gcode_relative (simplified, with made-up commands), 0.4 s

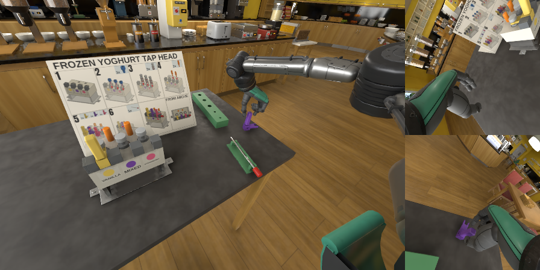R 573 -430 81, 0 1 -100, -14 -99 -1, 18, tips 15 24 125, 15 70 125, 6 44 74, -10 40 66, -22 39 60. L 395 366 216, 10 24 -97, -95 32 -2, 38, tips 15 -20 124, 24 -73 125, 6 -73 126, -10 -40 66, -21 -39 59. Base. Head -22 33. Camera 150 -33 427, 68 -31 -66, -36 -93 6

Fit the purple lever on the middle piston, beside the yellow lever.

T1 G91 G1 X0.0 Y0.0 Z0.0 A0.0 B0.0 C0.0 S6.7
T1 M100 (thumb) 0.1 6.1 0.1
T1 M100 (index) 0.2 -5.7 0.1
